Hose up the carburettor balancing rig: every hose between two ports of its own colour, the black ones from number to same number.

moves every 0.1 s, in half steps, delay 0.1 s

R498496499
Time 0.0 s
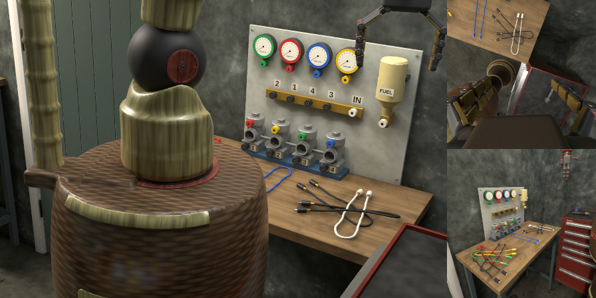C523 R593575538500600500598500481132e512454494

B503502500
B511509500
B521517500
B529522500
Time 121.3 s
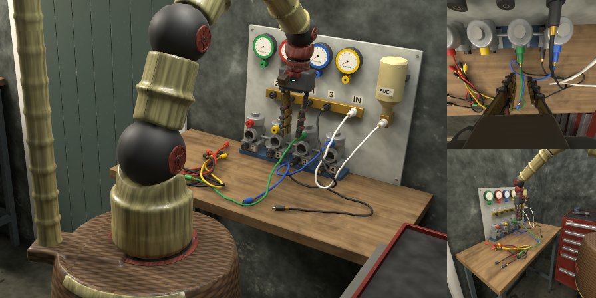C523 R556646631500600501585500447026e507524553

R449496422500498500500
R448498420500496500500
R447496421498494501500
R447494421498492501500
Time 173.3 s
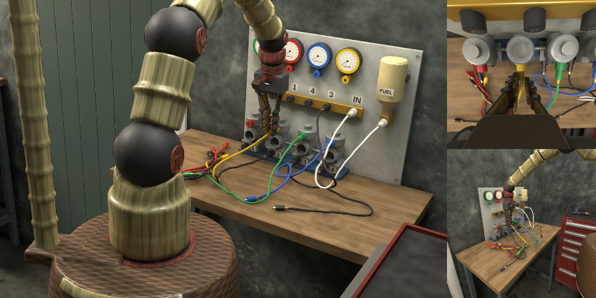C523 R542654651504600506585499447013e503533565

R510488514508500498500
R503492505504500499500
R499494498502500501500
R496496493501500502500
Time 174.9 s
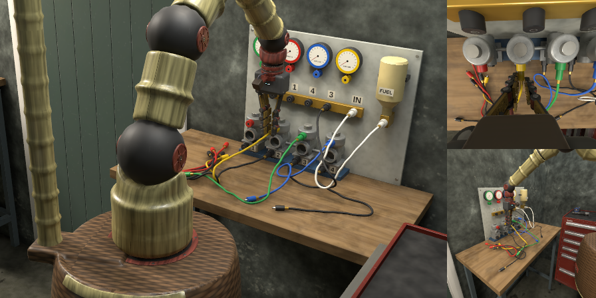C523 R542654651503600506585500447013e502531563

hold
hold
hold
hold
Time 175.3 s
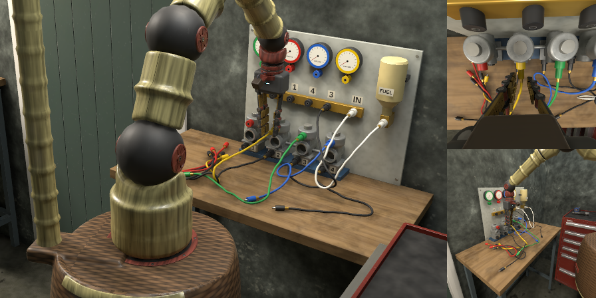C523 R542654650503600506585500447026e502531563

R495488495
R486466485498500501500
R471448485498496501500
R451450496498488501500
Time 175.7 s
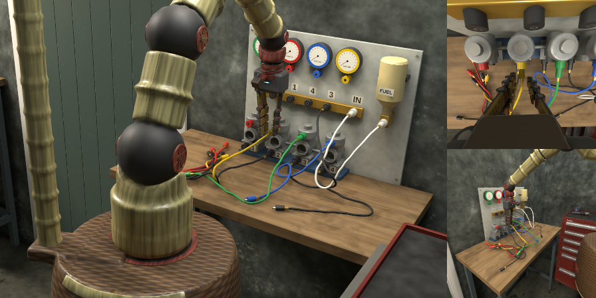C523 R541652650503600506585500447026e501530562

R431470514496476501497
R412500529493460504500
R401526540491446504500
R390546545488434503500
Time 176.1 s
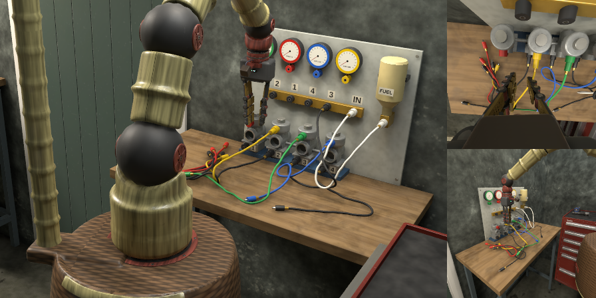C523 R529646652502600503592500461026e495527562

R388556546488432503500
R395558540488438501500
R413558531492450500500
R441554519496468501500
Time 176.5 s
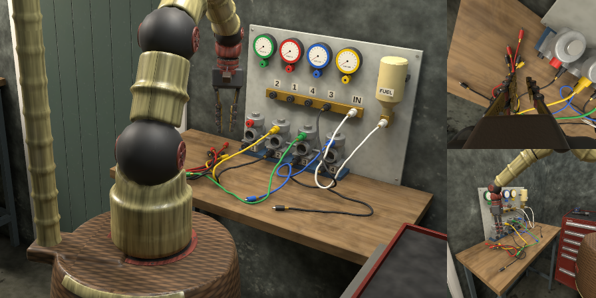C523 R507657661501600495600500505023e488536574

R467548509499484502500
R491536504
R499526502
R502512501
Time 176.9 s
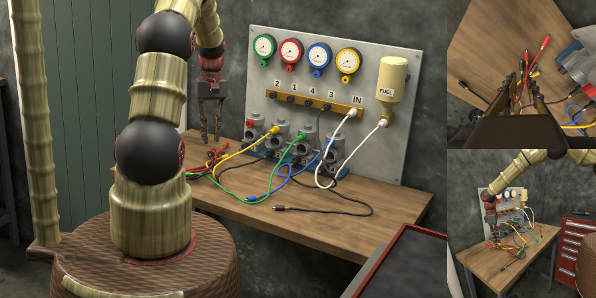C523 R498666664502600492598500520023e484543580

R500504500
hold
hold
hold
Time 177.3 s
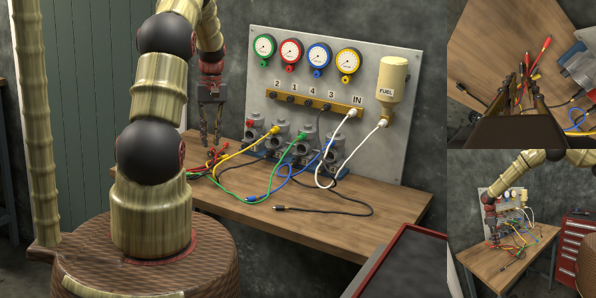C523 R498669665501600492598500520023e484544581

hold
hold
R506496498
hold
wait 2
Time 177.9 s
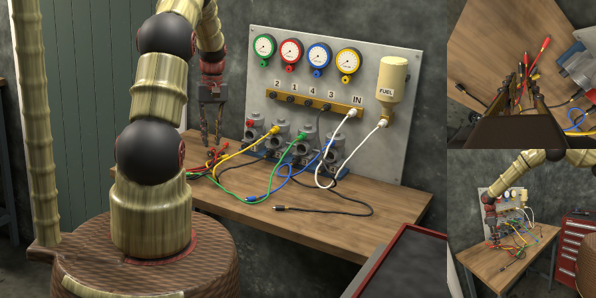C523 R498669665501600492598500520023e484545581

R496512507509498487497
R492528517515498478500
R488540518517500477500
R493542512514500482500
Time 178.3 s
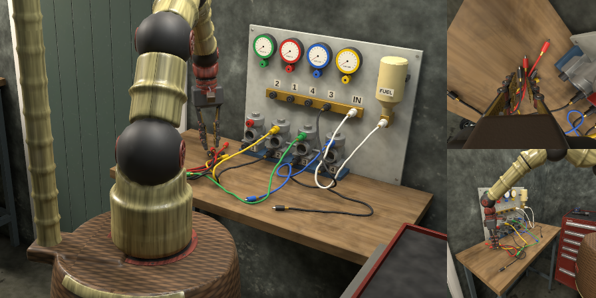C523 R497673668510599498597490520023e481545581

R502534506510500489500
R506522500
R506508498
hold
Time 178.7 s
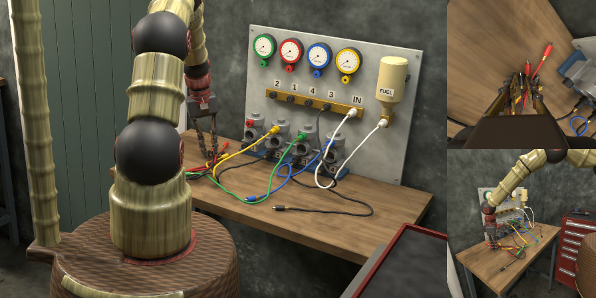C523 R497680669517598503597483519020e478547583

hold
R501500498500500500480
hold
hold
